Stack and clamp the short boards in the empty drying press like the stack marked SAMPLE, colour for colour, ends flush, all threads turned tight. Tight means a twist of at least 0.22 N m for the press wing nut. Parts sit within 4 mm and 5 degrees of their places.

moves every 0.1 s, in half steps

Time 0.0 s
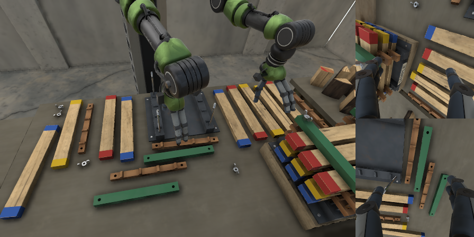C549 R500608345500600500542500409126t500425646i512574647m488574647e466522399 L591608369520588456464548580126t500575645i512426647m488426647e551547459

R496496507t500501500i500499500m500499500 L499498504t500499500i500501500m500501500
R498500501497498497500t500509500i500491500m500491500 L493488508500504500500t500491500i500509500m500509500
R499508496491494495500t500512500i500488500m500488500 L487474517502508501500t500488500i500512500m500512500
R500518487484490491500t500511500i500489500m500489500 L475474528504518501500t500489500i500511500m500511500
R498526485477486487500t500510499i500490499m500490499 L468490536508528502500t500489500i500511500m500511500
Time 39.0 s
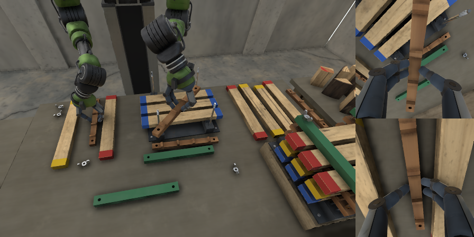C549 R410650383501600500598499521022t500482645i512519647m488523646e390570461 L506604360500600500585500448018t500517644i512482646m488482646e503570452

Rt500523489i500479492m500481494
Rt500521490i500479492m500486495
Ri500478492
hold
L500498502
R500500502 L502498504
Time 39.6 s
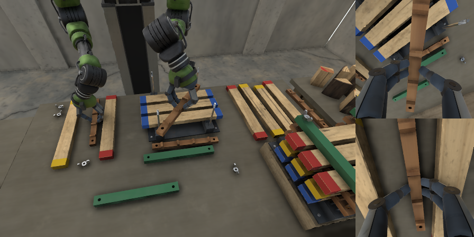C549 R410650383501600500598499521018t500484644i512518646m488519645e390570461 L507604362500600500588500452018t500517644i512482646m488482646e503571453

R500482502 L507496512500494500500
R500460500500498500500 L517494527500488500500
R502428494500494500500 L529492548500478500500
R506402492500492500500 L540490566502470500500
R509382486500490500500 L553488583502462502500
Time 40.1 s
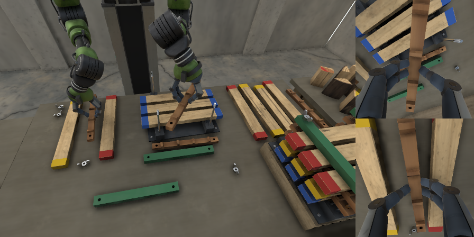C549 R410638381501600500597499524018t500484644i512518647m488519645e389570462 L512603369500600500593500463018t500517644i512482646m488482646e504571457

R511370485500488502500 L561486594502456502500
R511368481500486502500 L567486600500452502500
R511372481500486500500 L567486600500450500500
R511386483500488500500 L565490598502452500500
R509404484500490500500 L561494594502454500500
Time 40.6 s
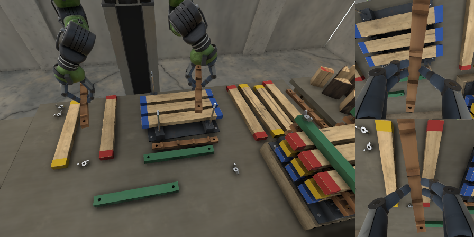C549 R413613377500600500595500533018t500484644i512518647m488519645e390571460 L526600389498600500600502496018t500517644i512482646m488482646e505572470

R507426488500492500500 L553504585502460500500
R504446492500494500500 L544510573500466500500
R502466496 L533516554500474500500
L524518539500480500500
L515514525
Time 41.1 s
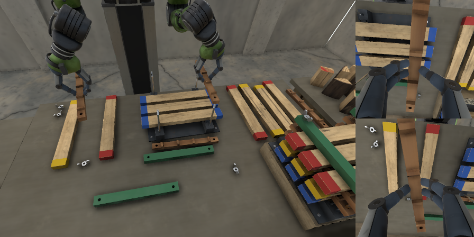C549 R413604376500600500593500536018t500484644i512518647m488519645e392571456 L534603401498600499598502517018t500517644i512482646m488482646e503571480

hold
hold
Rt500520491i500478490
hold
hold
